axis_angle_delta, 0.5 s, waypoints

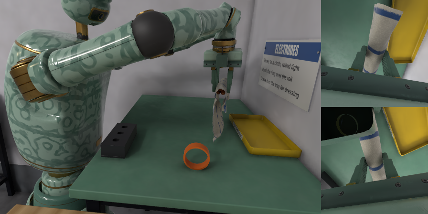R 605 -63 1042, 8 9 -99, 96 -27 6, 34. L 631 26 1043, 3 -11 -99, 96 -27 6, 34. Base. Camera 446 -752 1184, -5 95 -30, 100 6 3

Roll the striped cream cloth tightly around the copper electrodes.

right position: 0.5 -0.1 0.4; rotation: -0.27 -0.94 -0.22 0.3; gripper: 2.4
left position: 0.5 -0.1 0.4; rotation: -0.18 -0.69 0.70 0.6; gripper: 2.4
base: 0.0 0.0 0.0
